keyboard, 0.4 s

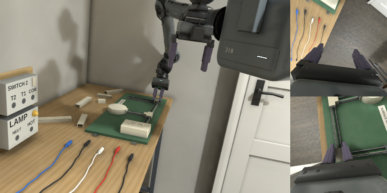R 116 417 1332, -14 79 -60, -98 -1 22, 25. L 142 116 749, -2 100 2, 99 2 10, 94. Base. Camera 451, 3 29 96, 99 -12 0

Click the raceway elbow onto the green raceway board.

R> a1 f4 w1 z15
